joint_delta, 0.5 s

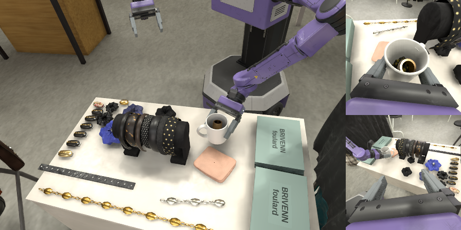R joints 117 57 64 111 120 36 -45, 540 -82 326, 32 75 -57, 93 -37 4, 94. L joints 111 54 24 116 -19 65 113, 550 339 83, 83 18 -53, 21 -98 0, 79. Torso joints 385. Camera 931 732 759, -32 -61 -73, -81 57 -12

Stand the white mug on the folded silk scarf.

R500501500501500500500500 L441403573358683600493490
